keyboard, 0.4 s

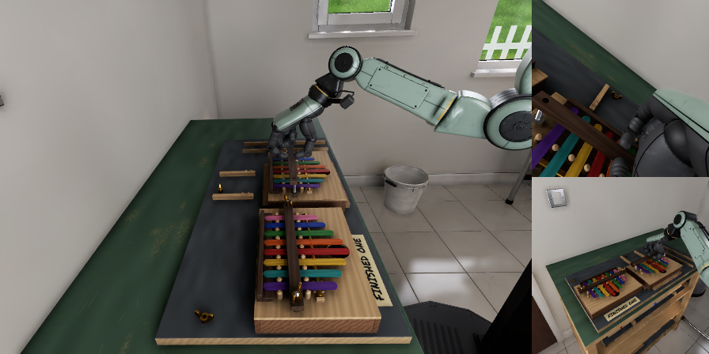R 55 339 673, 0 100 0, -100 0 4, 5, tips 23 39 128, 24 72 130, 8 54 76, -13 52 67. Camera 434, -1 50 86, 100 3 0

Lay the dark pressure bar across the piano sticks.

> d1 f3 w1 q1 j1 x5
